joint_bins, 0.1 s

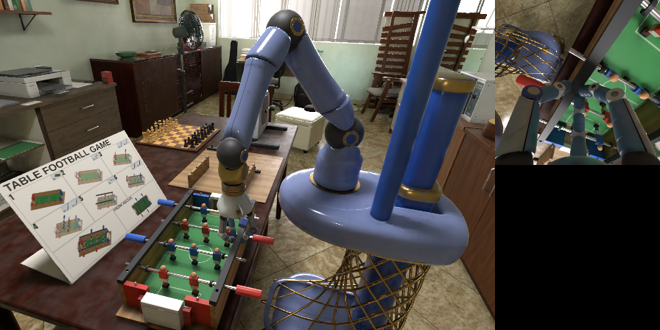R joints -20 32 32 123 -27 33 69, 308 281 99, -5 1 -100, 100 3 -5, 9, tips 0 -19 146, 7 7 142, -6 7 142. Torso joints 537. Base. Camera 131 840 620, 23 -86 -45, -96 -27 3

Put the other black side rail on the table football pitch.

128 128 128 128 128 128 128 0 128 128 128 128 128 128 128 128 128 128 128 128 128
